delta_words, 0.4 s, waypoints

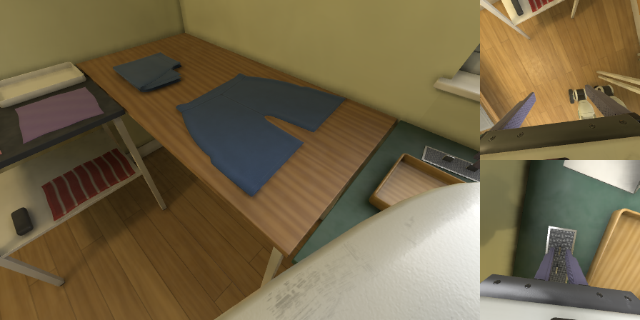R 681 442 396, 0 100 0, -62 0 -79, 28. L -425 274 56, 0 100 0, 86 0 50, 128. Base. Head -30 48. Camera 1288, 0 74 67, 100 0 0

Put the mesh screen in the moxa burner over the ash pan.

R right 1 down 27 tipaway 0 L right 0
